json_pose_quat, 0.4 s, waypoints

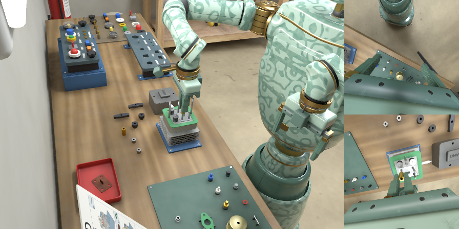R 458 -181 147, -1 -1 -100, -30 -95 1, 13. L 339 138 198, 0 -1 -100, 0 100 -1, 110. Base. Camera 958 368 740, -49 -59 -65, -80 59 6
{"right": {"position": [0.458, -0.181, 0.147], "rotation": [0.005, 0.989, -0.151, -0.006], "gripper": 0.013}, "left": {"position": [0.339, 0.138, 0.198], "rotation": [0.001, 0.000, 1.000, -0.004], "gripper": 0.110}, "base": [0.000, 0.000, 0.000]}

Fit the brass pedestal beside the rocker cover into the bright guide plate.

{"right": {"position": [0.458, -0.181, 0.137], "rotation": [0.005, 0.988, -0.151, -0.004], "gripper": 0.000}, "left": {"position": [0.340, 0.138, 0.198]}}
